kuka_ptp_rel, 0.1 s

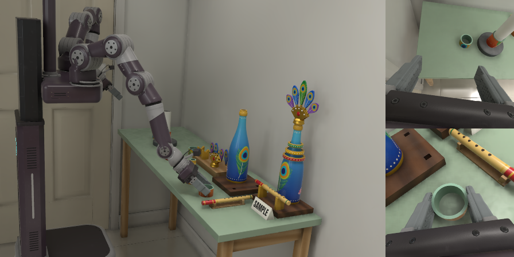R joints 47 70 59 31 156 33 10, 462 -553 726, 67 -40 -63, -51 -86 0, 56. L joints 57 39 26 134 -53 -57 160, 334 336 925, 73 -11 -67, -14 -99 1, 94. Torso joints 761. Base. Camera -247 -1876 1356, 42 87 -25, 91 -41 7

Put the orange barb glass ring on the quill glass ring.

R: PTP_REL {A1 0.08, A2 -2.38, A3 1.40, A4 1.38, A5 -0.54, A6 0.46, A7 -0.02}
R: GRIP(46.5)
L: PTP_REL {A1 1.40, A2 -0.02, A3 0.18, A4 0.23, A5 -0.75, A6 0.09, A7 -0.62}
